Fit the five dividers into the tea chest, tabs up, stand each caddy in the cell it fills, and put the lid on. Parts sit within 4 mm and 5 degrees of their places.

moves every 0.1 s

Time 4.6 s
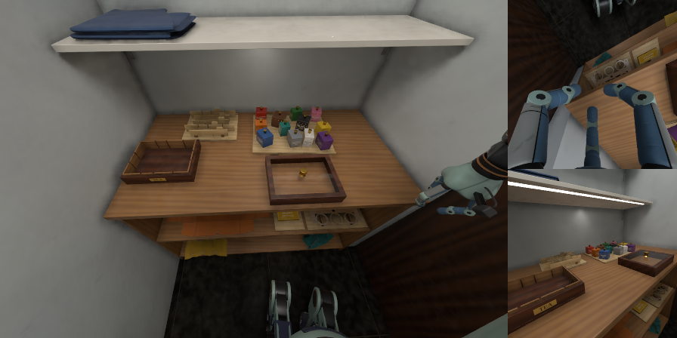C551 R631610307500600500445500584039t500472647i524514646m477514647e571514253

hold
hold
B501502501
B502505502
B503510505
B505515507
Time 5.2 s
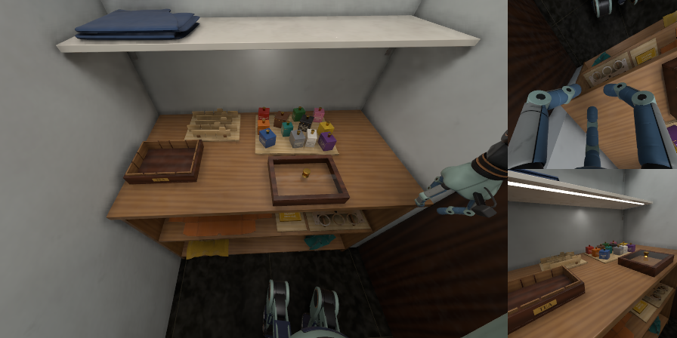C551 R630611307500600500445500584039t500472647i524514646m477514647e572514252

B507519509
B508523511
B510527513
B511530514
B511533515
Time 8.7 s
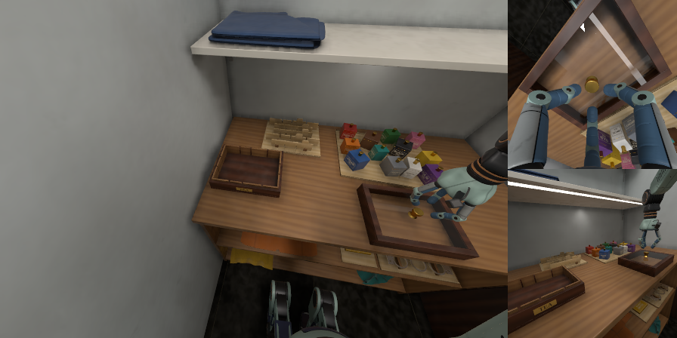C551 R631614307500600500492500600039t500472647i524514646m477514647e573515254

R500504499500516500500
R501504499500516500500
R501504500500513500500
R500503500500511500500
R500502500500508500500
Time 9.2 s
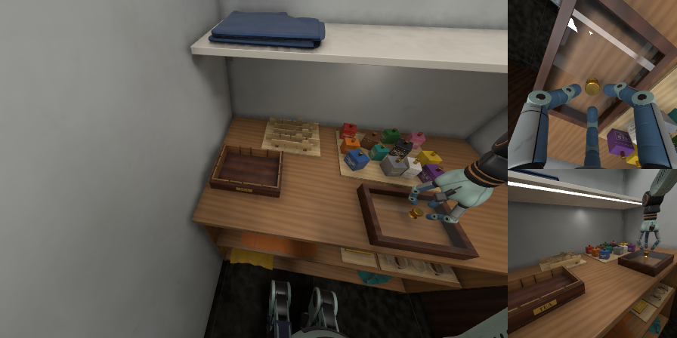C551 R631616307500600500517500598039t500472647i524514646m477514647e573515254

R500501500500505500500
hold
hold
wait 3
R500509500t500503499i497498499m503498499
R499516500t500507498i493496498m508495497
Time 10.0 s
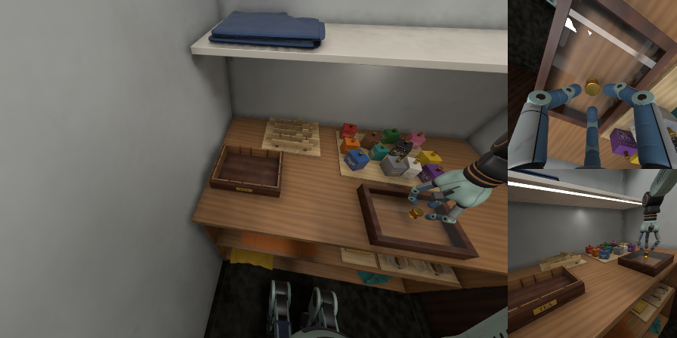C551 R631617307500600500520500598039t500472647i524514646m477513647e574515255

R499517500t500503499i498498499m503498499
R500513500t500499501i501500501m498501501
R500508500
hold
hold
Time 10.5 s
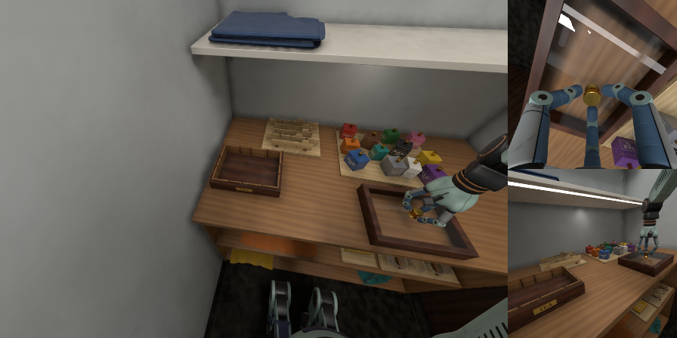C551 R631624307500600500520500598035t500474647i522512646m478513647e575517256

hold
Rt500505500i496498500m505498500
hold
Rt500506500i496498500m505497500
Rt500506500i496498500m505497500
Rt500500499i496498500m505497500
Rt500502499i499499499m502499499
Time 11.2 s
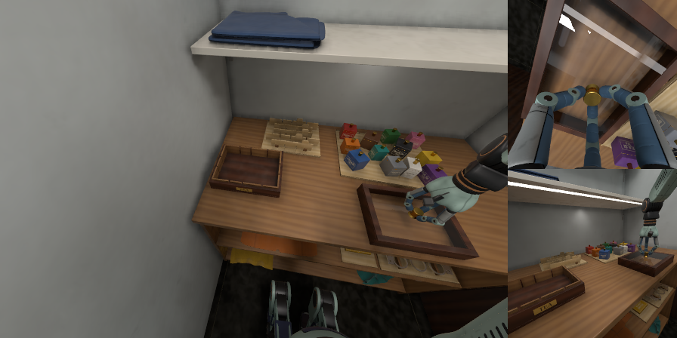C551 R631623307500600500520500598025t500479647i518510647m483510648e575517256

Rt500509496i491495495m509494495
Rt500516494i484491491m517490490
Rt500519491i479488487m522487486
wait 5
R500497500
R500493500
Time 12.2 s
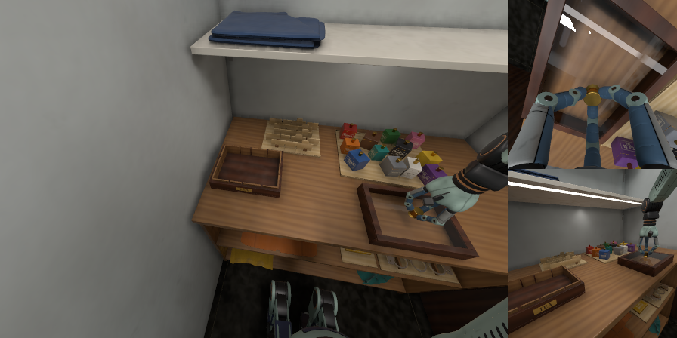C551 R631623307500600499520501598021t500482646i517510646m484510646e575517256

R504489499
R512487498
R522488496
R532493495
R537497494
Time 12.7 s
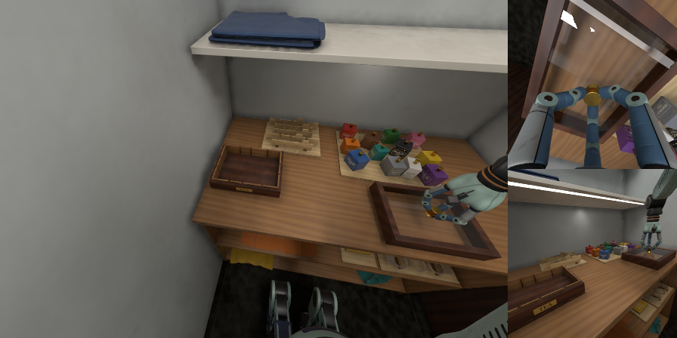C551 R642618305499600500520500598021t500482646i517510646m484510646e578518256

R538499494
R534499495
R529500496
R521502497
R515505498
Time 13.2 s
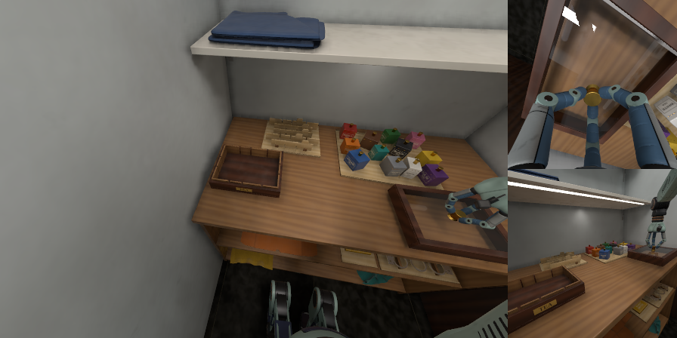C551 R657620302499600500520501598021t500482646i517510646m484510646e589523259

R509507498
R503508499
R500506500
R499505500
hold
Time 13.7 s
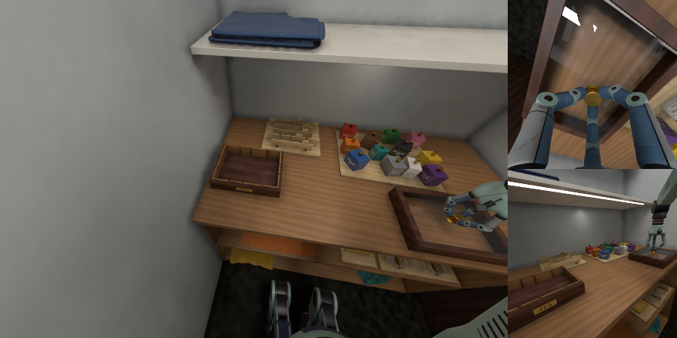C551 R659624302500600500520501598021t500482646i517510646m484510646e591525260

R500500500
R500499500
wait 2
R500500500t500509496i489493495m511493494
Rt500500499i499500500m501500500
Rt500498500i502501500m498501500
Rt500496500i503502500m497502500
Rt500490500i509505500m490505500
Rt500489500i510506500m489506500
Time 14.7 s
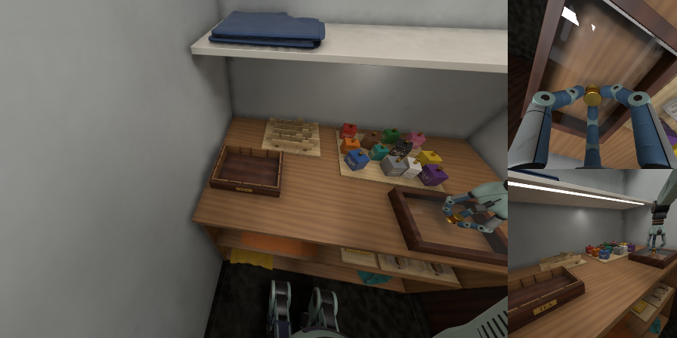C551 R659624302500600500520500598031t500476647i521512646m480512647e591525260

Rt500493500i506504500m493504500
Ri502501500
hold
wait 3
R499494500
R496485501501499500500
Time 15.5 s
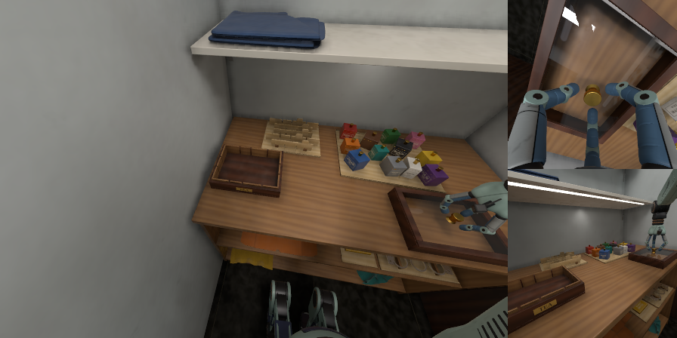C551 R659624302500600500520500598046t500469647i527515646m473516647e591525260

R487483504501496500500
R472487509500490500500
R459494513500486500500
R451498516500483500500
R448500516500482500500
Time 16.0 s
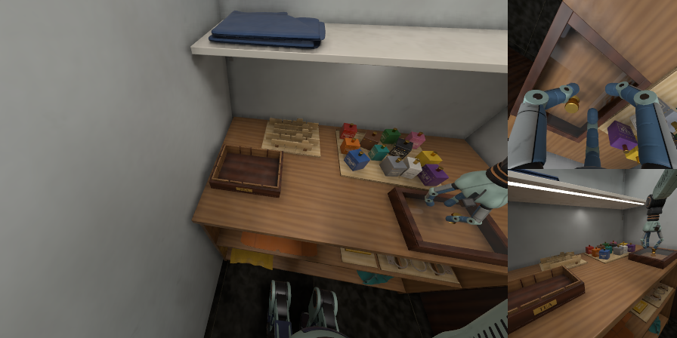C551 R643617307500600500501500600046t500469647i527515646m473516647e580519258

R446500516500481500500
R446500517500481501500
R447500517500481501500
R447500517500481501500
R447499517500482501500
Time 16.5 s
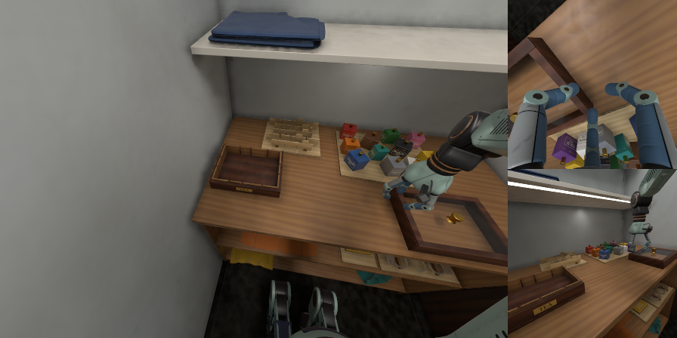C551 R614617317501600500466500594046t500469647i527515646m473516647e567514254

R446500517500482501500
R447500517500481501500
R447500516500481501500
R446500517500481501500
R446500517500481500500
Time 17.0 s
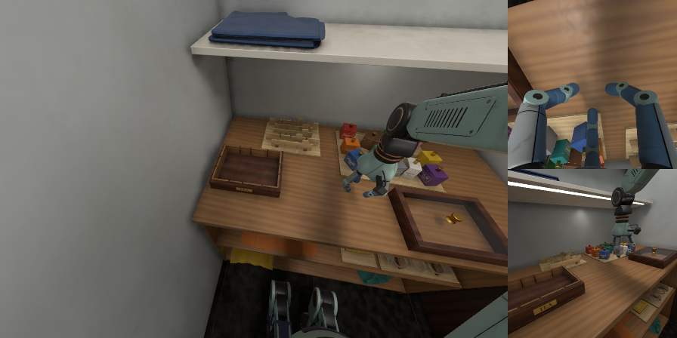C551 R585617326500600500435500576046t500469647i527515646m473516647e561513254

R446500517500481501500
R447499517501482501500
R447500517501482501500
R447500517500481501500
R447500517500481501500
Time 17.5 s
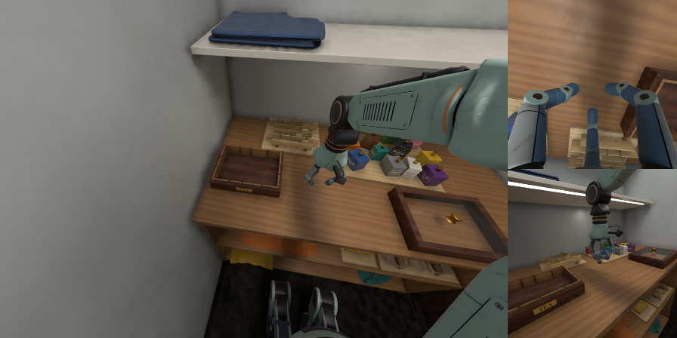C551 R555617336500600500413500549046t500469647i527515646m473516647e555514258

R448500517500482501500
R450501516500483501500
R455503514500484501500
R463506512501487501500
R475509508501491501500
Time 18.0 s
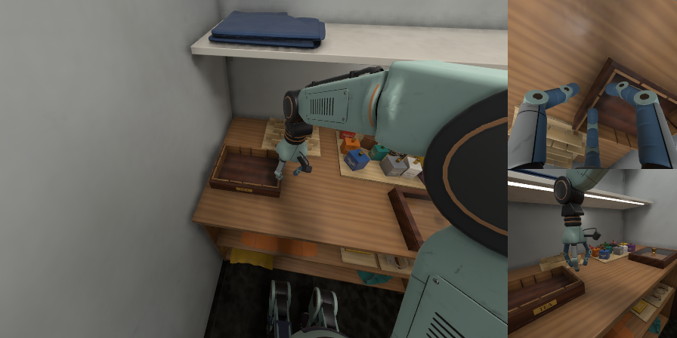C551 R530619344500600500402500520046t500469647i527515646m473516647e548519267

R488512504
R497510501500499500500
R500505500
hold
hold
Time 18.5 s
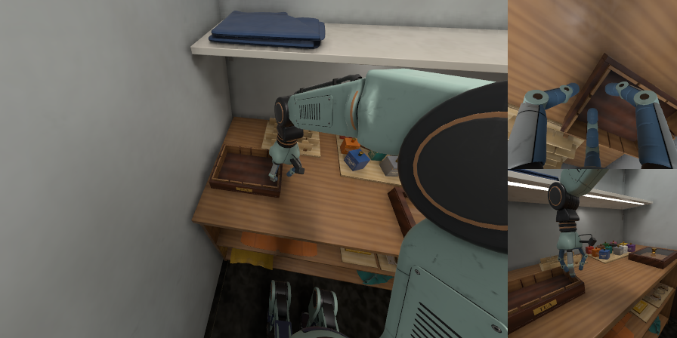C551 R527622345500600500401500517046t500469647i527515646m473516647e547521270

hold
hold
R499505501t500505500i496498500m504497500
R499510502
R499513502t500505500i496498500m505497500
R499515501t500505500i496498500m505497500
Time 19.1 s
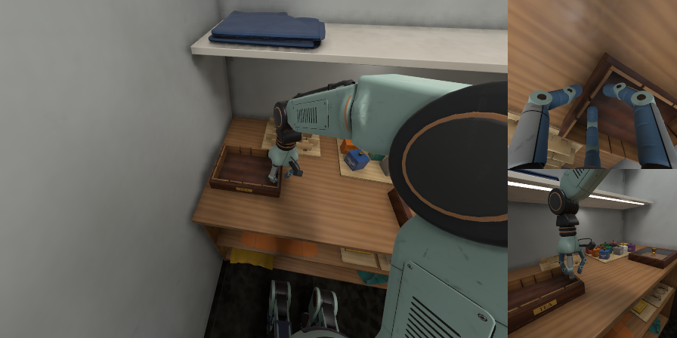C551 R527627346500600500401500517036t500474647i523513646m478513647e546522271

R499513500t500505500i496498500m505497500
R500509500t500505500i496498500m505497500
Rt500505500i496497500m505497500
Rt500505500i496497500m505497500
Rt500505500i496497500m505497500
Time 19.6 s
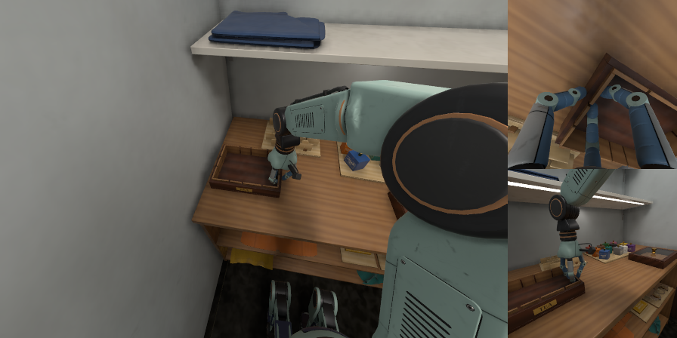C551 R527630346500600500401500517022t500482647i517510647m484509647e546523273

Rt500501500i496498500m501499499
Rt500499500i496497500
Ri495497500
Ri495497500
Ri495496499
